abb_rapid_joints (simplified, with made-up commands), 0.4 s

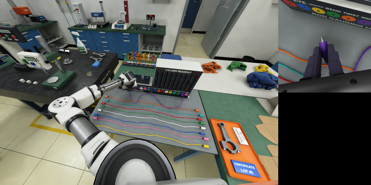R joints -55 88 98 107 -62 -74 -69, 813 38 99, 41 10 -91, 22 -98 -1, 13. Torso joints 689. Base. Camera 249 -6 679, 67 -5 -74, -8 -100 0
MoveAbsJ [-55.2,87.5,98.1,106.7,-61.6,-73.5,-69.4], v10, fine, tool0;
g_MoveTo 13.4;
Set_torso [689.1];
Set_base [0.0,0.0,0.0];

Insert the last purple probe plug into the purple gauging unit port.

MoveAbsJ [-53.1,86.7,99.9,109.2,-62.1,-68.1,-58.2], v150, fine, tool0;
g_MoveTo 0.0;
Set_torso [687.7];
